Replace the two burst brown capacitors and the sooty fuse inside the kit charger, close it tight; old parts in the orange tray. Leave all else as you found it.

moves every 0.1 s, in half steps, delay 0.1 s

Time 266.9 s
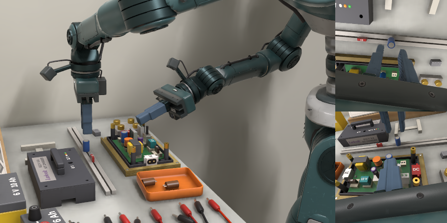C518 R485593528421536451447500585000e586563604 L456596516500600500476500597027e492517455

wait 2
L503512500500504500500
L503526500500506500500
L500532500500506500500
L499530502
L500528500
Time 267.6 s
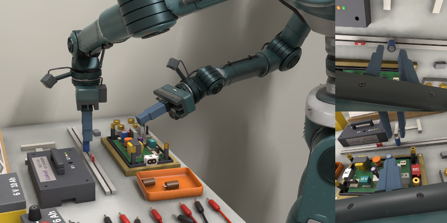C518 R485593528421536451447500585000e586563604 L456601516500600500479500598027e493520457

L501524498
L500514500
hold
hold
L500500500500500500480
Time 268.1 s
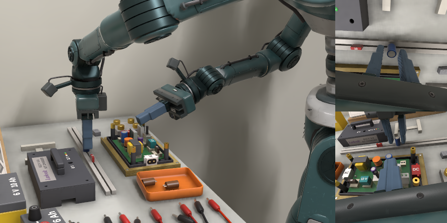C518 R485593528421536451447500585000e586563604 L456605516500600500479500598027e493521457

hold
hold
hold
hold
hold
L500484500
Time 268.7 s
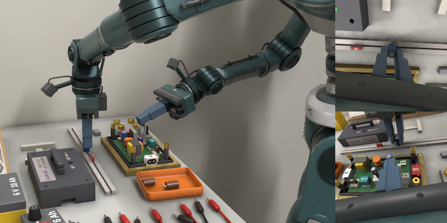C518 R485593528421536451447500585000e586563604 L456605516500600500479500598014e493521457

L500468500
L500446500
L502436501
L506444502
L515462507
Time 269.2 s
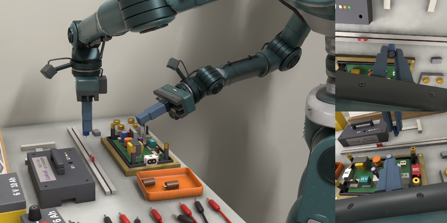C518 R485593528421536450447500585000e586563604 L456592516500600500479500598014e492515454

L530480520500498500500
L547492532
L560498540500498500500
L568502544500496500500
L557512535
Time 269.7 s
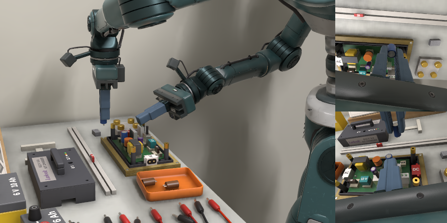C518 R485593528421536451447500585000e586563604 L469589524499600500477500597014e491515456

L541520526500498497500
L521526515
L510530506
L504520501
L500508500502500501500
